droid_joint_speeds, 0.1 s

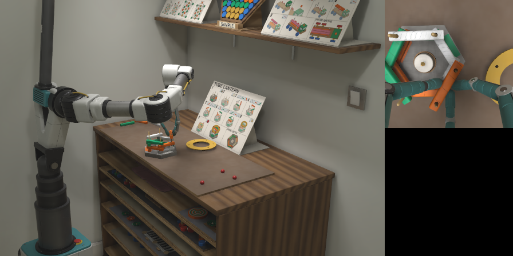R joints 109 65 -88 104 -83 100 -106, 499 -299 103, 0 0 -100, 82 -57 1, 12, tips 0 -18 199, 9 6 198, -6 6 198. Torso joints 246. Base. Camera -819 -2055 863, 60 73 -32, 77 -63 0

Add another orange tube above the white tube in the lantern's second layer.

[-0.06, 0.02, -0.01, 0.03, -0.04, -0.06, 0.00, 1.00, 0.000, 0.000, 0.000, 0.000, 0.000, 0.000, 0.000, 0.000, 0.000, 0.000, 0.000, 0.000, 0.00]
